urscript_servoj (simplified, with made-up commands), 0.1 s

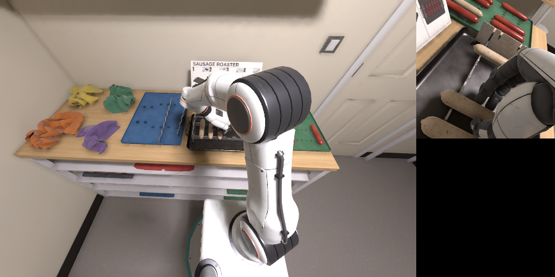R joints -30 21 108 -62 83 118, 562 121 906, 15 0 -99, 1 -100 0, 22, tips 22 46 176, 34 89 178, 9 89 178, -14 61 80, -31 59 73. Torso joints 477. Base. Head 3 53. Camera 15 161 1535, 60 3 -80, 5 -100 0
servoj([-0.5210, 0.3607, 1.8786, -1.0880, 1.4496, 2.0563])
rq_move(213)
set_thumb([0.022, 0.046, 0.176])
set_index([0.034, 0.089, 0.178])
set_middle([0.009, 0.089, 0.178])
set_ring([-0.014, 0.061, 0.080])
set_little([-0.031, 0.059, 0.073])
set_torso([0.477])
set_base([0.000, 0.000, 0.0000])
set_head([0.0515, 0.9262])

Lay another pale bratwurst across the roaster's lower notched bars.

servoj([-0.5207, 0.3600, 1.8765, -1.0886, 1.4525, 2.0532])
rq_move(210)
set_thumb([0.022, 0.045, 0.176])
set_index([0.033, 0.089, 0.178])
set_middle([0.009, 0.091, 0.177])
set_ring([-0.015, 0.061, 0.080])
set_little([-0.030, 0.059, 0.073])
